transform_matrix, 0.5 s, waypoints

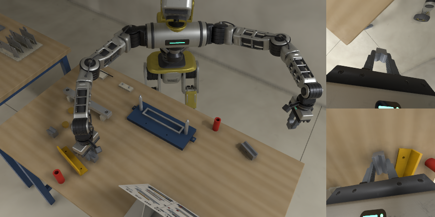R 573 -419 30, 0 0 -100, 83 -56 0, 30. L 518 482 113, 0 0 -100, -100 -2 0, 30. Base. Camera 1230 -164 1119, -64 6 -77, 7 100 1
right matrix: 0.556 0.831 -0.001 0.573 0.831 -0.556 -0.003 -0.419 -0.003 0.001 -1.000 0.030; gripper: 0.030
left matrix: 0.018 -1.000 0.000 0.518 -1.000 -0.018 0.002 0.482 -0.002 0.000 -1.000 0.113; gripper: 0.030
base: 0.000 0.000 0.000

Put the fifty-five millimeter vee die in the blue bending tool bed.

right matrix: 0.556 0.831 -0.001 0.572 0.831 -0.556 -0.003 -0.418 -0.003 0.001 -1.000 0.048; gripper: 0.020
left matrix: 0.018 -1.000 -0.001 0.518 -1.000 -0.018 0.002 0.482 -0.002 0.001 -1.000 0.113; gripper: 0.020
